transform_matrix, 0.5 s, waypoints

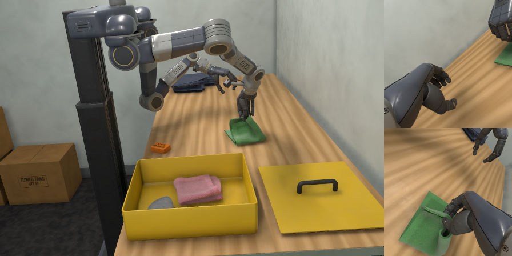R 494 47 87, 3 -15 -99, -19 97 -15, 2, tips 17 41 122, 21 59 125, 4 58 124, -13 54 122, -27 56 109. L 450 323 140, 33 -7 -94, -92 20 -34, 40, tips 14 -19 124, 21 -75 125, 4 -74 125, -13 -75 122, -28 -77 109. Base. Camera 325 -1381 639, -4 93 -38, 100 1 -8
right matrix: -0.981 -0.191 0.026 0.494 -0.193 0.969 -0.152 0.047 0.004 -0.155 -0.988 0.087; gripper: 0.002; thumb: 0.017 0.041 0.122; index: 0.021 0.059 0.125; middle: 0.004 0.058 0.124; ring: -0.013 0.054 0.122; little: -0.027 0.056 0.109
left matrix: -0.212 -0.919 0.331 0.450 -0.977 0.199 -0.074 0.323 0.002 -0.339 -0.941 0.140; gripper: 0.040; thumb: 0.014 -0.019 0.124; index: 0.021 -0.075 0.125; middle: 0.004 -0.074 0.125; ring: -0.013 -0.075 0.122; little: -0.028 -0.077 0.109
base: 0.000 0.000 0.000

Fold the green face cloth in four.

right matrix: -0.981 -0.189 0.037 0.491 -0.192 0.964 -0.184 0.060 -0.001 -0.188 -0.982 0.078; gripper: 0.000; thumb: 0.017 0.054 0.117; index: 0.020 0.049 0.121; middle: 0.004 0.055 0.123; ring: -0.013 0.055 0.122
left matrix: -0.212 -0.919 0.331 0.450 -0.977 0.199 -0.073 0.323 0.001 -0.339 -0.941 0.140; thumb: 0.015 -0.020 0.124; middle: 0.004 -0.073 0.125; ring: -0.013 -0.074 0.122; little: -0.027 -0.077 0.109
